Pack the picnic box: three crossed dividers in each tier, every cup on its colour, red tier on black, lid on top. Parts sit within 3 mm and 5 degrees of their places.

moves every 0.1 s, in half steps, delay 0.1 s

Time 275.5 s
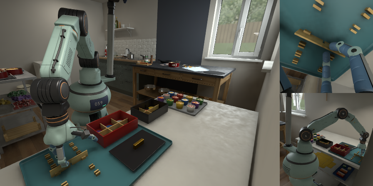C519 R440597343500600501433501425079t500389626i513508646m487508647e432479409

hold
hold
Ri497498500m503498500
Ri496497500m505497499
Ri496497499
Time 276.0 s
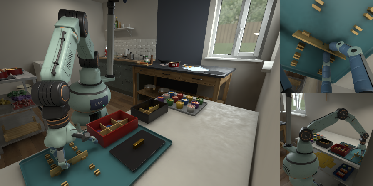C519 R440598343500600501433501425078t500389626i513508646m487508647e432480409

Ri495497498m505497498
Ri494497498m505497498
Rm506497498
Ri494498498m507497497
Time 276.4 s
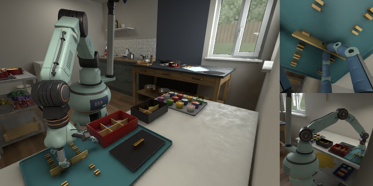C519 R440598343500600501433501425071t500389626i509504646m492504645e432480409

Ri492498496m508498496
Ri492499496m508499496
Ri491500496m509500496
Ri491501496m509501496
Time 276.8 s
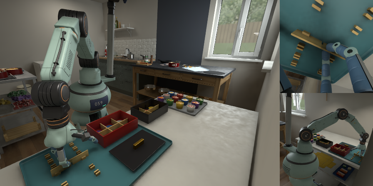C519 R440598343500600501433501425069t500389626i508503645m493503645e432480409

hold
R500496500
R500480500500498500500
R503462504500496500500
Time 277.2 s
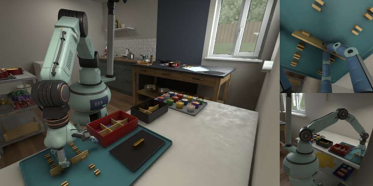C519 R440598343500600501433501425070t500389626i508505646m493504645e432480409

R511444514500490500500
R523432527500484500500
R538434545500480500500
R550444562500476500500
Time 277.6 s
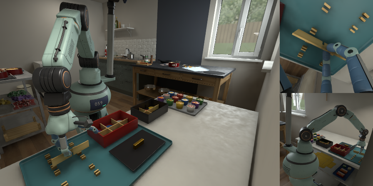C519 R443586346500600501439501421070t500389626i508505646m493504645e433471414

R560454573500472500500
R562466574502470501500
R564472575502468501500
R565478578502466501500
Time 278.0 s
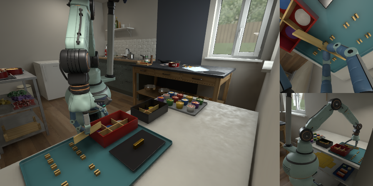C519 R455576361500600500457500410070t500389626i508505646m493504645e438459426

R566482580503464499500
R565486578503464499500
R563490577500466500500
R563492577500466500500
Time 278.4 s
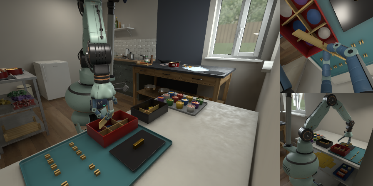C519 R469572378500600501482500402070t500389626i508505646m493504645e443451438

R562494574503464499500
R562496574503464499500
R562498574503464499500
R564498575501466498500
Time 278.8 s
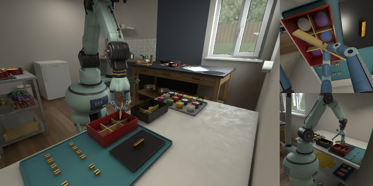C519 R482570396499600500509501400070t500389626i508505646m493504645e447447447

R563502577500466500500
R564504580502464501500
R565504578503464499500
R566506579501466498500
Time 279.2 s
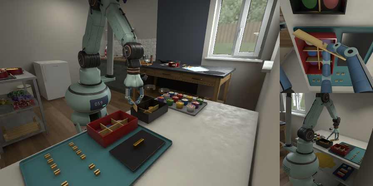C519 R496571413499600500536501407070t500389626i508505646m493504645e452446454

R567510581501468498500
R567512581503468499500
R566514580503470499500
R563518577500472500500
